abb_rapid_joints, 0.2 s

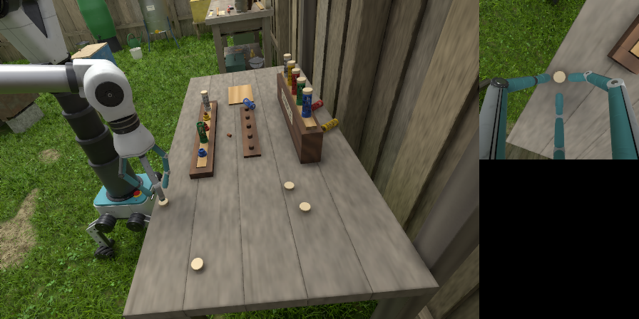R joints 60 74 -78 103 77 -74 24, 490 -483 855, 0 0 -100, 99 10 0, 37, tips 0 -24 199, 22 12 199, -21 13 199. Torso joints 427. Base. Camera 783 -929 1316, -11 77 -63, 99 4 -12
MoveAbsJ [59.7,73.8,-78.5,102.8,77.3,-74.2,24.0], vmax, fine, tool0;
g_MoveTo 36.5;
Set_thumb [0.0,-24.5,199.4];
Set_index [21.7,12.3,199.1];
Set_middle [-21.1,12.6,199.3];
Set_torso [427.4];
Set_base [0.0,0.0,0.0];

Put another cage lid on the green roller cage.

MoveAbsJ [58.3,72.8,-79.3,101.4,76.3,-72.2,24.0], vmax, fine, tool0;
g_MoveTo 36.7;
Set_thumb [0.0,-24.7,199.5];
Set_index [21.8,12.3,199.1];
Set_middle [-21.2,12.6,199.3];
Set_base [0.1,0.0,0.0];
